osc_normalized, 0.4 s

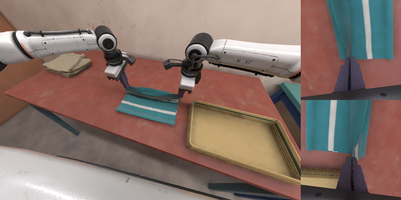R 520 -61 910, 21 -1 -98, 98 -7 21, 3. L 534 236 909, 21 -2 -98, -98 7 -21, 2. Base. Head 12 50. Camera 145 16 1288, 63 13 -77, 21 -98 0

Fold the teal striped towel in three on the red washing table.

[-0.061, 0.041, -0.051, -0.007, -0.141, -0.002, 0.96, -0.049, 0.041, -0.047, -0.006, -0.142, -0.001, 1.00, -0.002, 0.000, 0.000, 0.000, 0.000]
